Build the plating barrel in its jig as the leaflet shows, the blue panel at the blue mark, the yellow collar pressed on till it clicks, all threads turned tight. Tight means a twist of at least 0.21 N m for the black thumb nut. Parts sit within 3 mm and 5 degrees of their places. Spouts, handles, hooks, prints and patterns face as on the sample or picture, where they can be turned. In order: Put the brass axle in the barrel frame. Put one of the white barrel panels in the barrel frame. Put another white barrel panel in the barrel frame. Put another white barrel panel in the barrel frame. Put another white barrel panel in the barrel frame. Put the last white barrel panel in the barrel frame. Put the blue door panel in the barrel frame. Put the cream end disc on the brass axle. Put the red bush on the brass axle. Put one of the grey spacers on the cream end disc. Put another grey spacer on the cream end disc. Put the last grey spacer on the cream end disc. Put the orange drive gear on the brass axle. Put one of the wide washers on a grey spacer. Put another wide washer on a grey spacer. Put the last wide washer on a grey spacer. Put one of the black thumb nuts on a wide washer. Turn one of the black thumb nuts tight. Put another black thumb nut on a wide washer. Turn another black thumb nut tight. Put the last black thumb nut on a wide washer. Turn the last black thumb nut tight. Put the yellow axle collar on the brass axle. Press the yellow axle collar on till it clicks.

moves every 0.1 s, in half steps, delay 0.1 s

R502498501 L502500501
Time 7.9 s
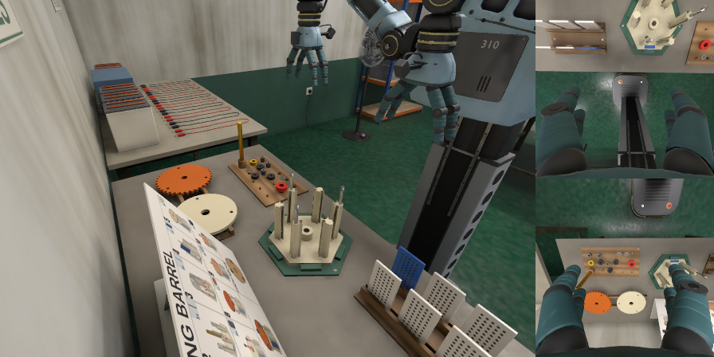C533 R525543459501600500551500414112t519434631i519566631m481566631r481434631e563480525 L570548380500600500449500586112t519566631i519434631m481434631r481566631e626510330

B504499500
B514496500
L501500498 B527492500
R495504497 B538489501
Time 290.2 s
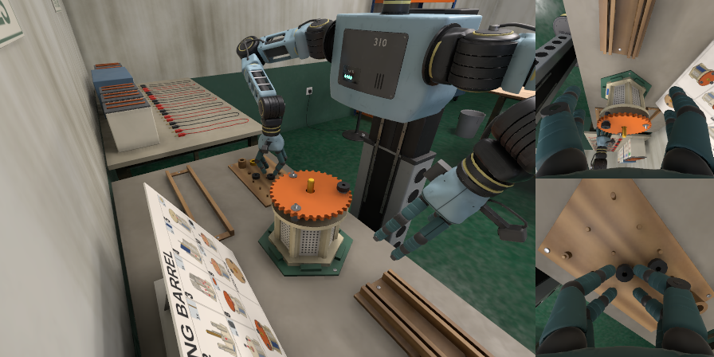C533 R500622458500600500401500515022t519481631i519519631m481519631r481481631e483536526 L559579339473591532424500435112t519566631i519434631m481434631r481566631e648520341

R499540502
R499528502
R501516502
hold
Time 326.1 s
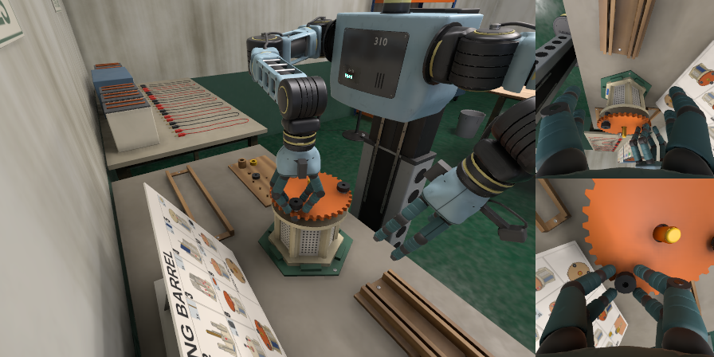C533 R512586366501600501596499528022t519481631i519519631m481519631r481481631e496526441 L559579339473591532424500435112t519566631i519434631m481434631r481566631e648520341

R501500504500352500500
R501500504500352500500
R501498504500352500500
R501498502500352500500
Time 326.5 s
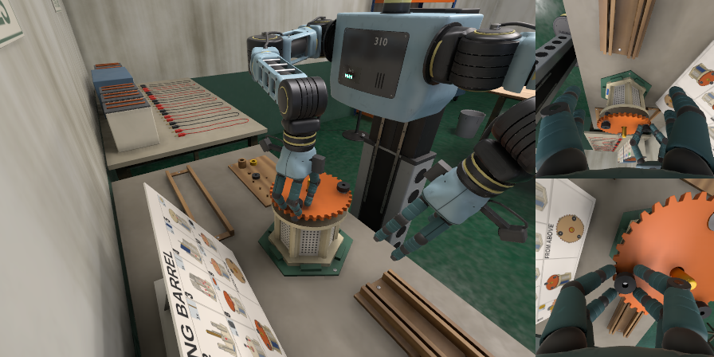C533 R512587366500600501533499594022t519481631i519519631m481519631r481481631e496525441 L559579339473591532424500435112t519566631i519434631m481434631r481566631e648520341

R501498502500352500500
R501500502500352500500
R499500504500352500500
R499498504498352499500
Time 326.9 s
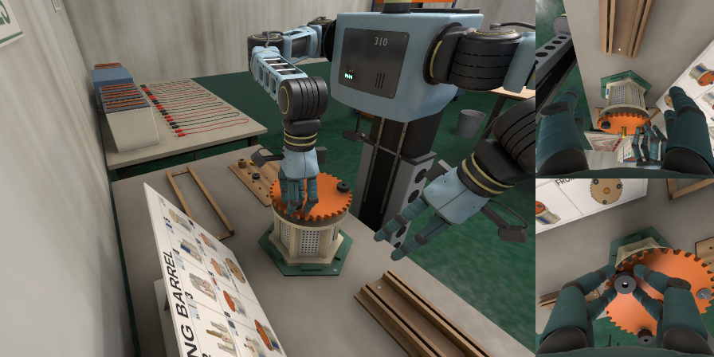C533 R512587366500600501460499592022t519481631i519519631m481519631r481481631e497525441 L559579339473591532424500435112t519566631i519434631m481434631r481566631e648520341

R499498504498354499500
R501498502500354500500
R501498502500352500500
R501498502500352500500
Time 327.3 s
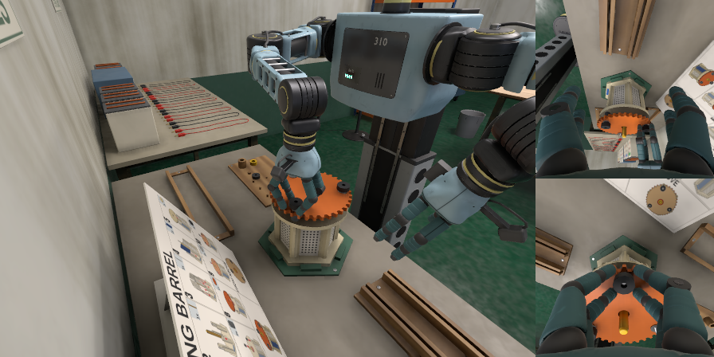C533 R512587366500600501405500532022t519481631i519519631m481519631r481481631e496525441 L559579339473591532424500435112t519566631i519434631m481434631r481566631e648520341

R501498502500352500500
R501498502500352500500
R501498502500352500500
R499498504500352500500
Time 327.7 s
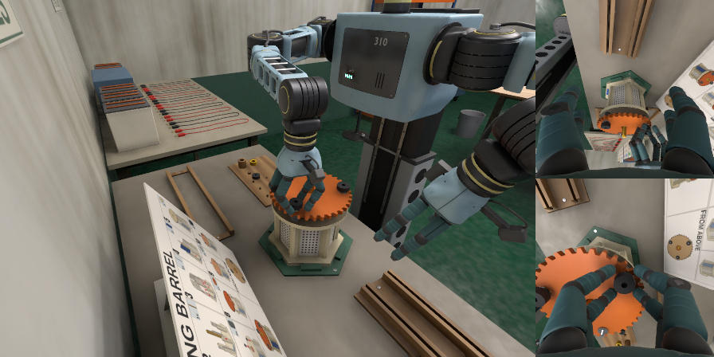C533 R512587366500600501419500441022t519481631i519519631m481519631r481481631e496524441 L559579339473591532424500435112t519566631i519434631m481434631r481566631e648520341

R499500504500352500500
R499500504500352500500
R501500502500352500500
R501498502502378501500
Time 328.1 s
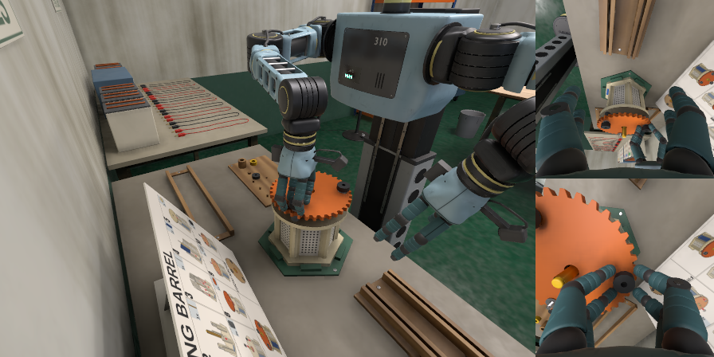C533 R512587366500600500480500402022t519481631i519519631m481519631r481481631e496524441 L559579339473591532424500435112t519566631i519434631m481434631r481566631e648520341

R501498502502422501500
hold
hold
hold
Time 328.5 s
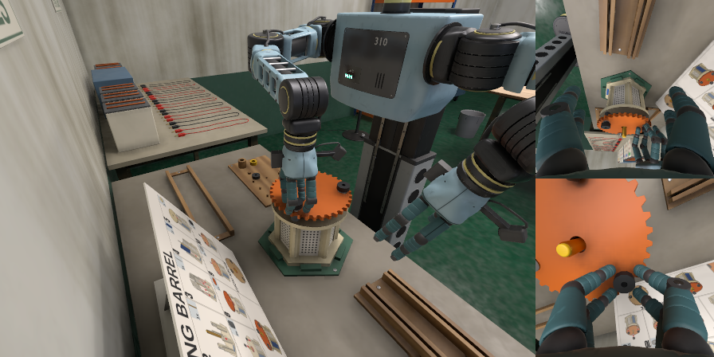C533 R512587366500600501514501401022t519481631i519519631m481519631r481481631e497524441 L559579339473591532424500435112t519566631i519434631m481434631r481566631e648520341

hold
Rt500505500i500496500m500495500r500504500
R501498504498502499500
Rt500505500i500496500m500495500r500504500
R501498504500502500500t500505500i500496500m500495500r500504500
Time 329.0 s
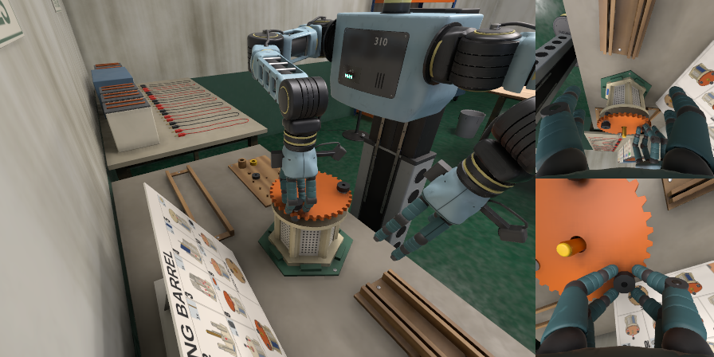C533 R512587366500600500514500401014t519485631i519516631m481515631r481484631e496524441 L559579339473591532424500435112t519566631i519434631m481434631r481566631e648520341

R501498502500502500500t500505500i500496500m500495500r500504500
R501500502500504500500i500496500r500504500
R501500502500508500500t500501500i500498500m500499500r500502500
R501500502500520500500t500507497i500490496m500489495r500510496
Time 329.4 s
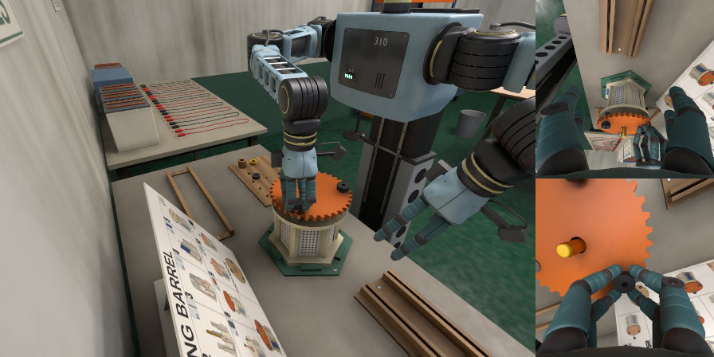C533 R512587366500600501511501401007t519489631i519512631m481511631r481488631e496524441 L559579339473591532424500435112t519566631i519434631m481434631r481566631e648520341

R501498502500556500500t500510495i500486494m500486493r500513494
R499498502500596500500i500488495r500511495
R501498502498628499500i500488495r500511495e500508500
R501498504498640499500t499509496i500487494m500489495
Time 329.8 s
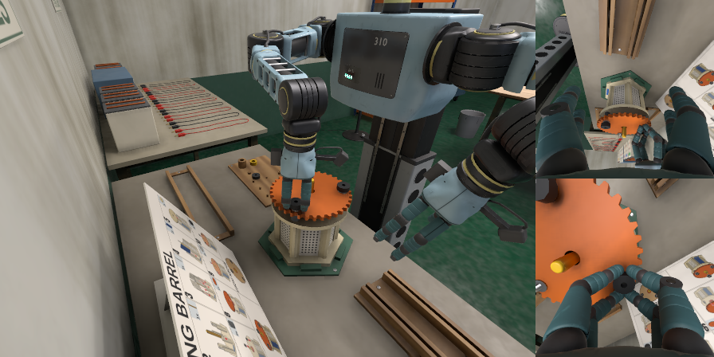C533 R512587366500600501468501405001t519492630i519509630m481506629r481493629e497524441 L559579339473591532424500435112t519566631i519434631m481434631r481566631e648520341

R501496504498644501500t499510495i500486492m500487493r500511494
R501496502500644500500t499510495i500486492m500485492r500513493
R501496502500646500500t499511495i500485492m500484492r500514493
R501496502500646500500t499511495r500515493
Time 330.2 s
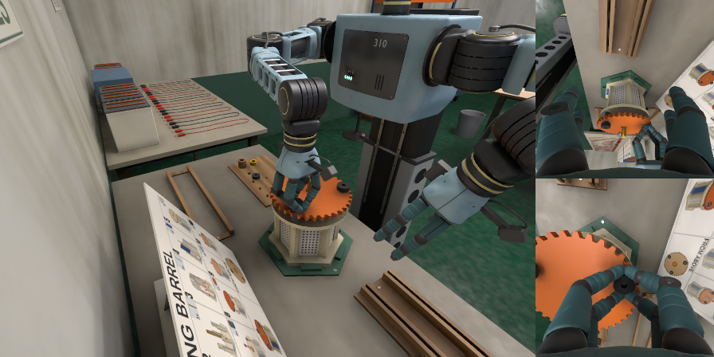C533 R512587366500600501409501459000t519493629i519507628m481506629r481493629e496525441 L559579339473591532424500435112t519566631i519434631m481434631r481566631e648520341

R501496502499646502500t499511495m500484491r500515492
R499496502499646502500r500515493
R499496502498646501500t499510496i500488494m500485492r500513494
R499496502498646501500t499509496i500489495r500512494
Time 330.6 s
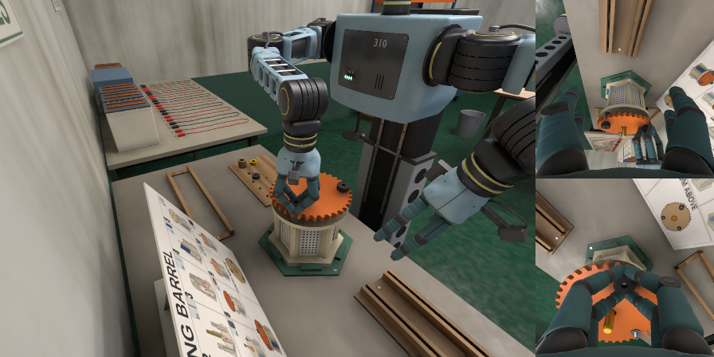C533 R512587366500600501408500540000t519493629i519506628m481506629r481494629e496525441 L559579339473591532424500435112t519566631i519434631m481434631r481566631e648520341

R499496502498646499500i500490495m500486493r500511494
R499496502500646500500t500508496i500491496m500488494r500509496
R499498502500646500500t500507497i500493497m500488494r500507497
R499498502499646502500i500495498m500488494r500504498
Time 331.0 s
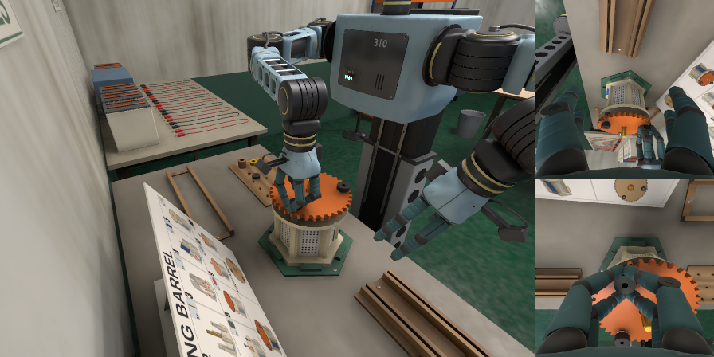C533 R512587366501600501467499594000t519492630i519505628m481509630r481496628e496525441 L559579339473591532424500435112t519566631i519434631m481434631r481566631e648520341

R499498502499646502500t499507497i500494497r500505497
R499496502499648502500m500488495r500504498
R499496502498648499500t499506498i500496498
R498496501498648499500i500496498m500489496r500501500
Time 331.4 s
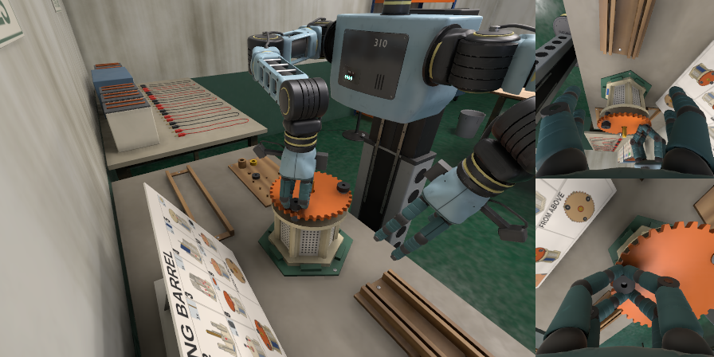C533 R512587366500600501547499588000t519493630i519503628m481508630r481499627e496525441 L559579339473591532424500435112t519566631i519434631m481434631r481566631e648520341

R499496502498648499500r500499500e502510499
R501498502500648500500t500504498i500503501m500493497r500495502
R501498502500650500500t500503499i500505502m500494498r500492503
R501498502500644500500t500502499i500507503m500496498r500490504
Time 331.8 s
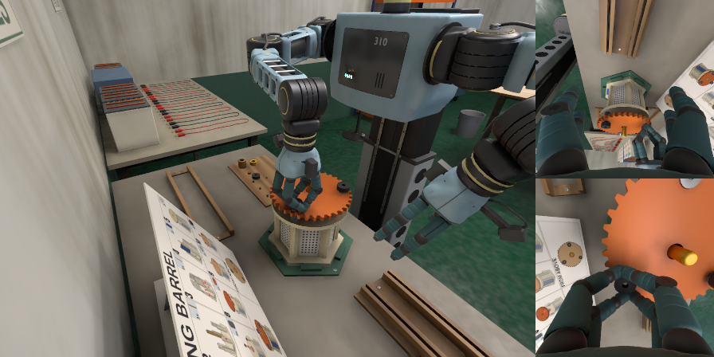C533 R512587366500600501596500526000t519492630i519501627m481509631r481501626e496526441 L559579339473591532424500435112t519566631i519434631m481434631r481566631e648519341

R501498502500606500500t500502500i500509504m500496499r500489505
R501498502500562500500t500501500i500510504m500497499r500488505
Ri500511504
Rm500498499
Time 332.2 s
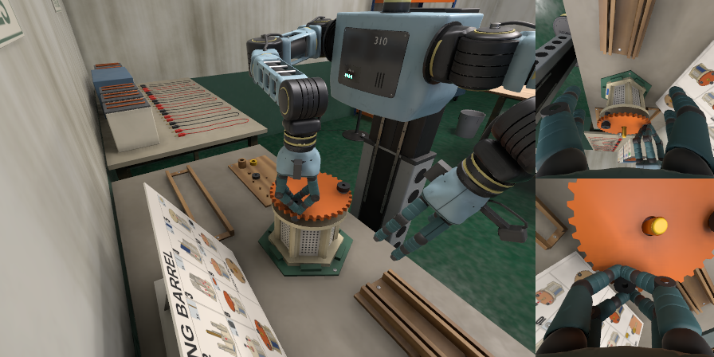C533 R512587366500600501599500485000t519492631i519500627m481509631r481501626e496527441 L559579339473591532424500435112t519566631i519434631m481434631r481566631e648519341

hold
Rt500501500
Ri500506502m500499500r500494503
R499498502500512500500t500501500i500499500m500499500r500501500
Rt500498500i500502500m500502500r500498500
R499498502500512500500t500495500i500505501m500504500r500495501
Rt500489500i500515502m500509500r500485502
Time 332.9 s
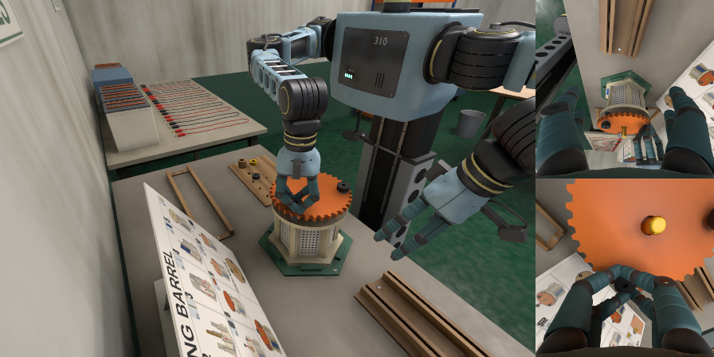C533 R512587366500600501599500484000t519490631i519500627m481511631r481501626e496527441 L559579339473591532424500435112t519566631i519434631m481434631r481566631e648519341

Rt500481500i500529503m500518500r500470504
Rt500486500i500535503m500514500r500463504
Ri500541504r500457505
R501484502t499496500i500546503m500508500r500451504
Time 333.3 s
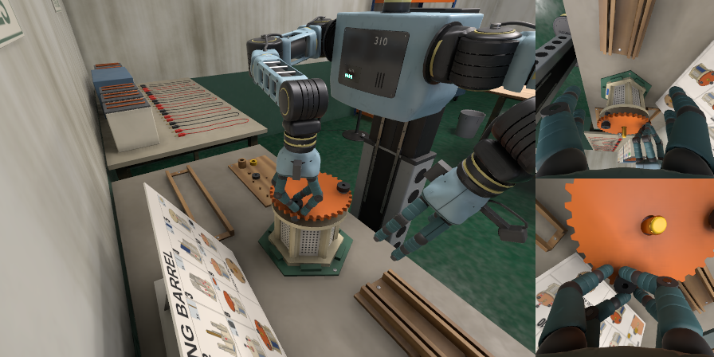C533 R512588366500600501599500484009t519476630i519501624m481522630r481501623e496527441 L559579339473591532424500435112t519566631i519434631m481434631r481566631e648519341

R501466502t499495501i500551503m500509501r500445504
R498446516i500556502m500509501r500441504
R489428541i500554502m500504500r500442503
R479442573500508500500t500501500i500505501m500499500r500497501
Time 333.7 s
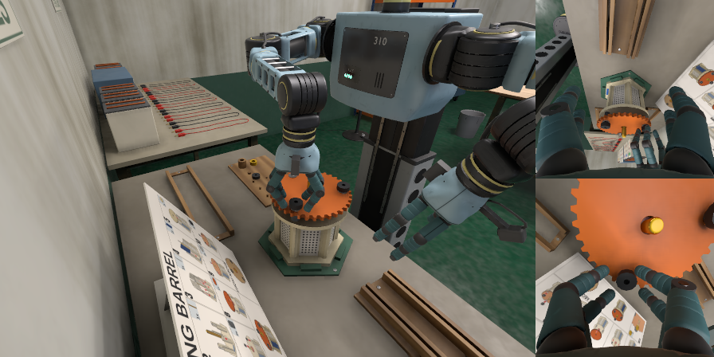C533 R512582367500600500598500481055t518471631i519543629m481530631r481456629e494524443 L559579339473591532424500435112t519566631i519434631m481434631r481566631e648519341

R467464603i500481503m500497500r500520503
R460490624501506498500i500476503r500525503
R457512634i500483501r500517501
R459526634502504499500
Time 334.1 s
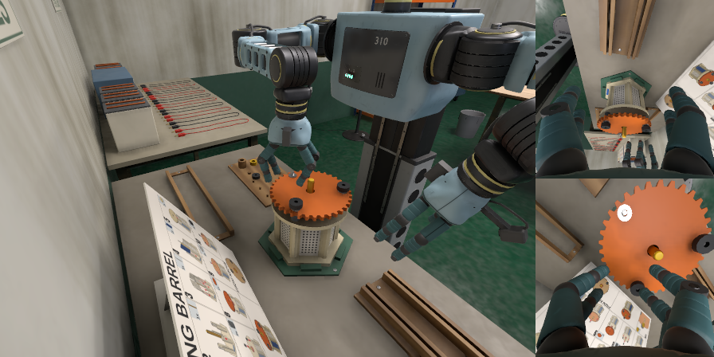C533 R506577383500600499597500478044t518472631i519533631m481528631r481467631e481522459 L559579339473591532424500435112t519566631i519434631m481434631r481566631e648519341

R461534635
R462536633502504501500
R462536633
R462538633502504499500
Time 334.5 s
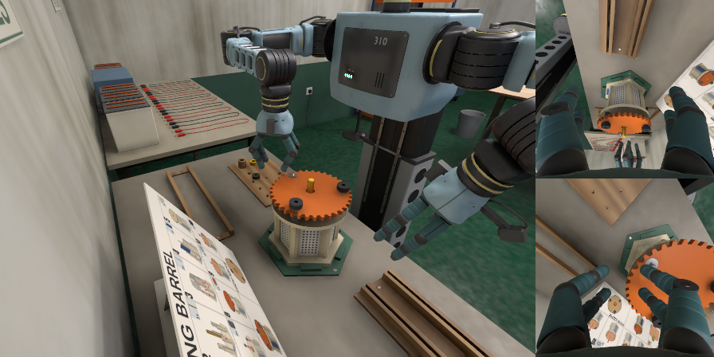C533 R500582404500600499597500476039t518472631i519528631m481527631r481472631e474525480 L559579339473591532424500435112t519566631i519434631m481434631r481566631e648519341

R459538634
R460540632502504499500e501504632
R460542632
R463546629502504501500
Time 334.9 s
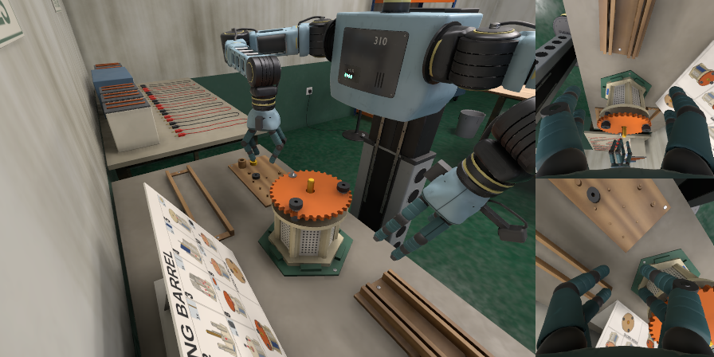C533 R493588426500600499596500473039t518472631i519528631m481527631r481472631e473526502 L559579339473591532424500435112t519566631i519434631m481434631r481566631e648520341

R463550627
R465564619502502499500
R468578609502502499500
R476594585
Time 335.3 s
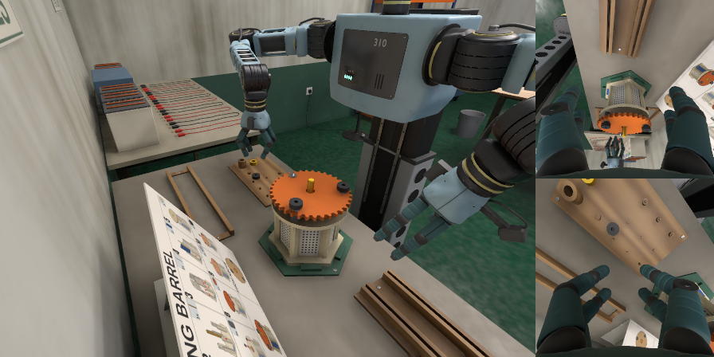C533 R487597446500600500596499472039t518472631i519528631m481527631r481472631e480528523 L559579339473591532424500435112t519566631i519434631m481434631r481566631e648520341

R485606556502502501500
R493600527
R499582512
R501554504
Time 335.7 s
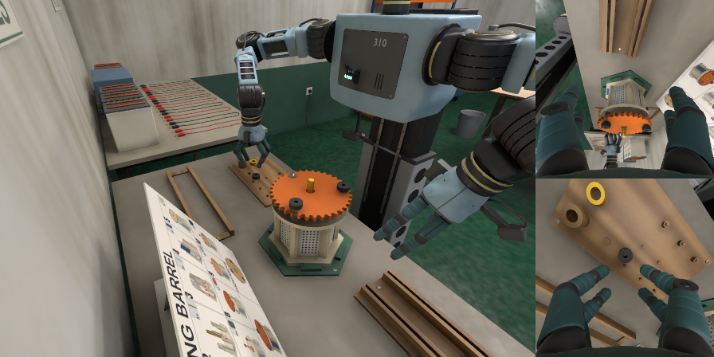C533 R484614455501600501596499471039t518472631i519528631m481527631r481472631e482533526 L559579339473591532424500435112t519566631i519434631m481434631r481566631e648520341

hold
R501510502
hold
hold
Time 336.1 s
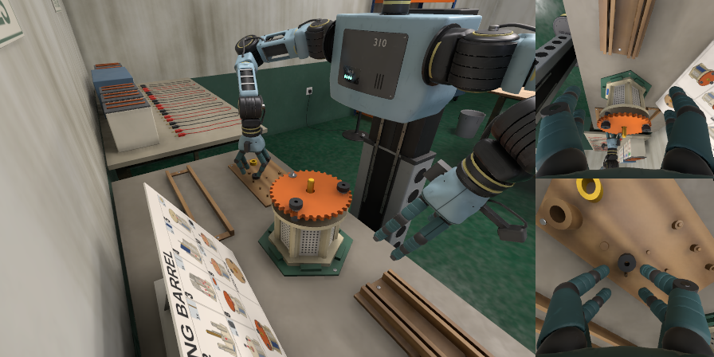C533 R484619455501600501596500471039t518472631i519528631m481527631r481472631e482535525 L559579339473591532424500435112t519566631i519434631m481434631r481566631e648520341

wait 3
R502498501
R502498499e495492495
Re495492495
R500500500
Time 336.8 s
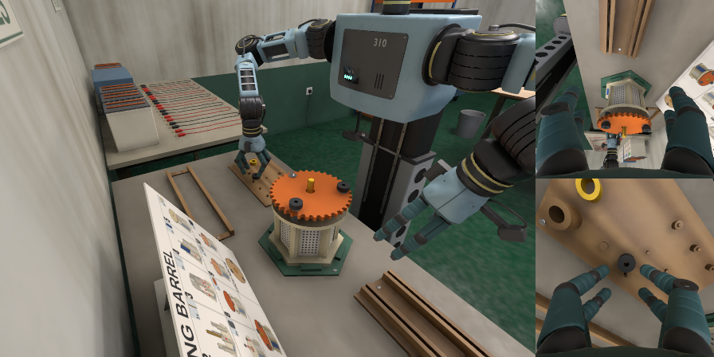C533 R484619455501600501596500471039t518472631i519528631m481527631r481472631e482534525 L559579339473591532424500435112t519566631i519434631m481434631r481566631e648520341

hold
hold
hold
R502514499499508502500
R502530499498514501500
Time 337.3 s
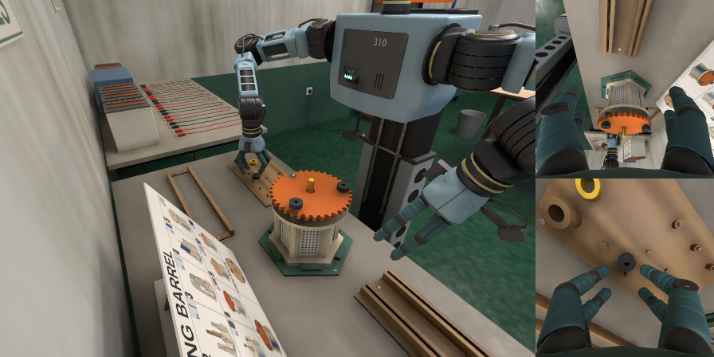C533 R484619455501600501596500471039t518472631i519528631m481527631r481472631e481534525 L559579339473591532424500435112t519566631i519434631m481434631r481566631e648520341

R502542499498514501500
R500542500
R502528501
hold
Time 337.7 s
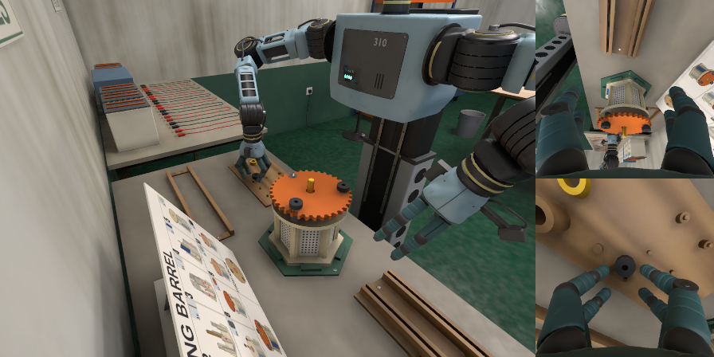C533 R484626454500600500593500464039t518472631i519528631m481527631r481472631e481537523 L559579339473591532424500435112t519566631i519434631m481434631r481566631e648520341

R501504502
hold
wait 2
R502500501500502500500t500505500i500495500m500495500r500510500
hold
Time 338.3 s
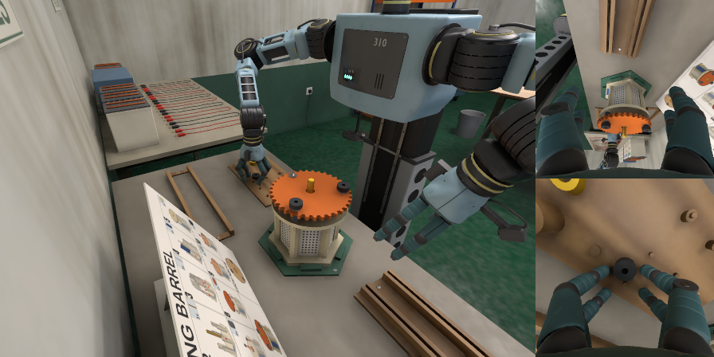C533 R484627454500600500593500464037t518473631i519527631m481527631r481474631e481537523 L559579339473591532424500435112t519566631i519434631m481434631r481566631e648520341

Rt500505500r500505500
Rt500505500i500496500m500495500r500504500
R499498502t500505500i500496500m500496500r500502500
Rt500501500i500496500m500496500
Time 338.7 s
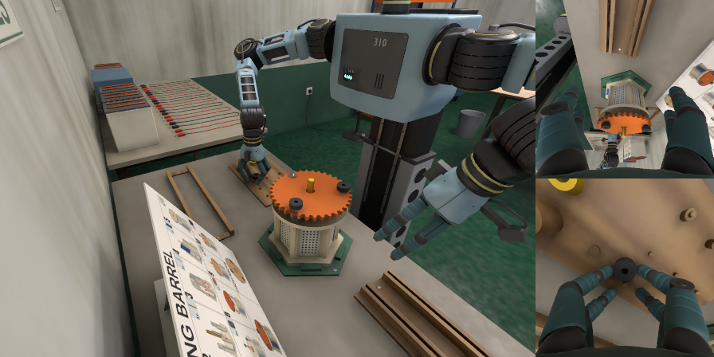C533 R485627454500600500593500463027t518479631i519523631m481521631r481481631e481537523 L559579339473591532424500435112t519566631i519434631m481434631r481566631e648520341

Rt500503499i500495499m500497499r500504499
Rt500506498i500490497m500493498r500508497
R501488502t500509497i500488496m500491497r500511496
R501480502500502500500m500492497
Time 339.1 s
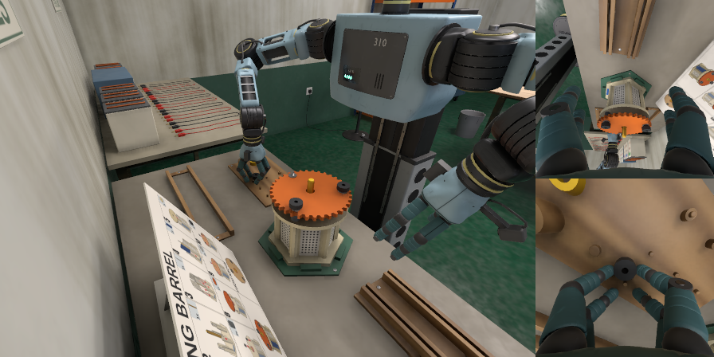C533 R484627454500600500593500463025t518480631i519521631m481516630r481486629e481537523 L559579339473591532424500435112t519566631i519434631m481434631r481566631e648520341

R500482500500520500500t500509497i500487496m500493498r500507498
R500496500500536500500t500507498i500489497m500498500r500501500
R500510500500536500500t501505499i500492498m500503501r500497502
R499516502
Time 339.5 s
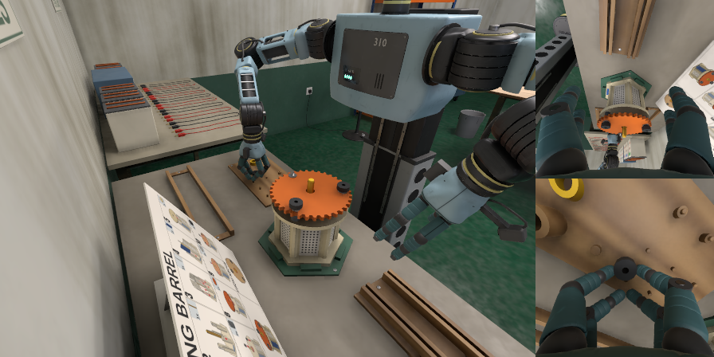C533 R484625454500600500587500450024t518481631i519521631m481510628r481492628e482537523 L559579339473591532424500435112t519566631i519434631m481434631r481566631e648520341

R499514502m500504501r500496501
Rt500505499i500493498r500497501
Rm500502501
hold
